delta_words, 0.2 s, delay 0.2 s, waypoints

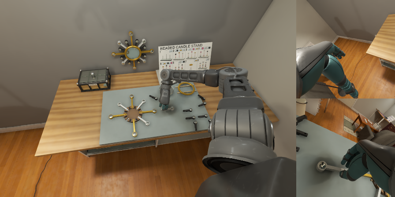R 115 756 486, -1 100 0, -18 0 -98, 17, tips 15 31 125, 24 63 126, 6 62 126, -10 40 66. L -404 373 -37, 0 100 0, 93 0 -38, 96, tips 15 12 123, 21 -106 124, 4 -106 125, -13 -107 122. Base. Head -68 54. Camera 815, 0 81 59, 100 0 0

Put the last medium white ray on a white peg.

R right 26 down 5 near 2 ccw 18t500500500m500500500r500500500 L right 0 B500500500
